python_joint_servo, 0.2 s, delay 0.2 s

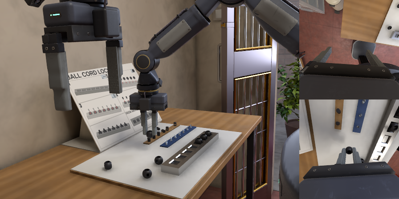R joints -23 56 -23 76 -1 53 90, 569 -116 82, 1 0 -100, -99 -17 -1, 20. L joints -4 9 -14 92 -18 77 -6, 418 342 297, 0 0 -100, 0 -100 0, 110. Torso joints 507. Camera 151 675 369, 45 -87 -20, -89 -45 -5
right.servo_j([-0.405, 0.981, -0.398, 1.327, -0.019, 0.922, 1.577])
right.gripper.move(0.020)
left.servo_j([-0.078, 0.157, -0.244, 1.601, -0.316, 1.341, -0.096])
left.gripper.move(0.110)
torso.move(0.507)

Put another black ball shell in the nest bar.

right.servo_j([-0.513, 0.788, -0.493, 1.756, -0.006, 0.708, 1.730])
right.gripper.move(0.014)
left.servo_j([-0.078, 0.158, -0.244, 1.601, -0.316, 1.340, -0.096])
